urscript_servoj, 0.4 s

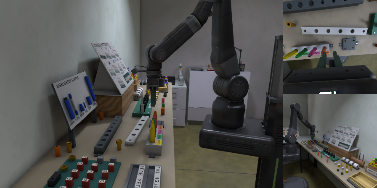R joints -36 21 110 0 50 21, 379 152 150, 0 1 -100, 25 -97 -1, 22. Torso joints 443. Base. Camera 54 1136 437, 35 -91 -23, -93 -36 0
servoj([-0.6260, 0.3582, 1.9114, 0.0078, 0.8703, 0.3721])
rq_move(204)
set_torso([0.443])
set_base([0.000, 0.000, 0.0000])

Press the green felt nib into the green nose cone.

servoj([-0.3412, 0.4000, 1.9222, -0.0025, 0.8189, 0.0934])
